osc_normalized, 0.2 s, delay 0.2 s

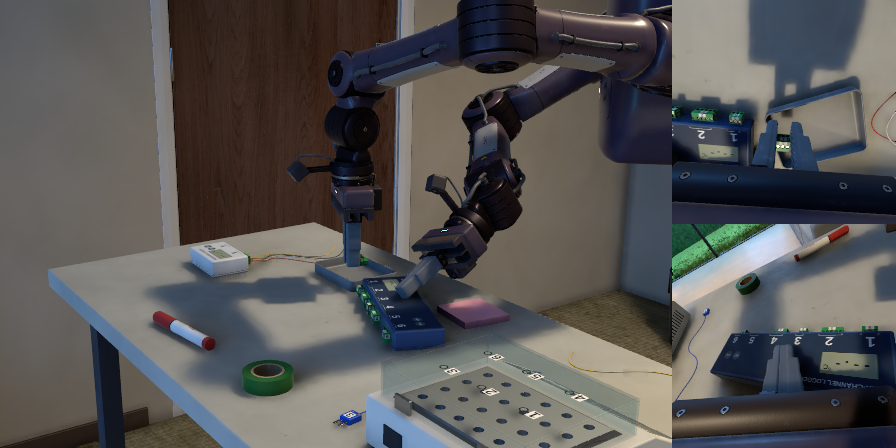R 420 334 45, 57 68 -46, 61 -72 -32, 0. L 520 225 52, 0 0 -100, 36 -93 0, 14. Camera 288 1534 474, 19 -95 -27, -98 -19 0

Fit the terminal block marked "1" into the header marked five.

[0.000, 0.000, 0.000, 0.000, 0.000, 0.000, 1.00, -0.066, 0.290, -0.003, -0.003, 0.004, -0.001, 1.00]
